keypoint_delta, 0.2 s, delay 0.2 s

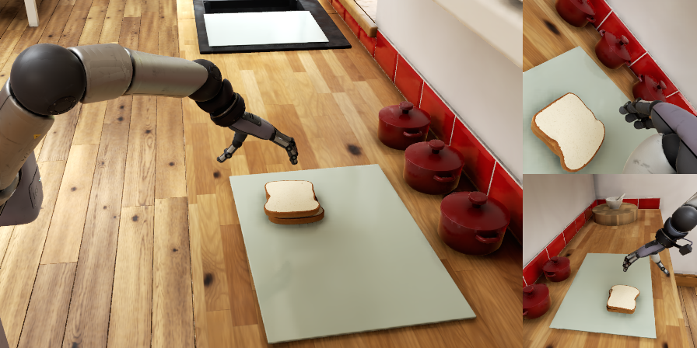R -3 579 972, -1 100 6, 99 0 12, 81, tips 12 -27 93, 17 105 94, 3 106 95, -11 106 92. Camera 711, 0 53 85, 100 -1 0

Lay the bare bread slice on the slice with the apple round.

done
